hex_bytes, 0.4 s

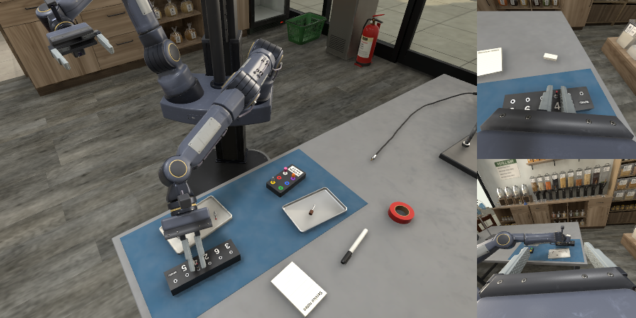R -413 324 773, 65 22 -72, -74 3 -67, 110. L -125 649 349, 24 61 -75, -95 0 -30, 15. Camera 701, -3 68 73, 100 4 0

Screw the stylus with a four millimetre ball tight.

7FE8047FA7FF8008000007FC8017FD8887F877BF44
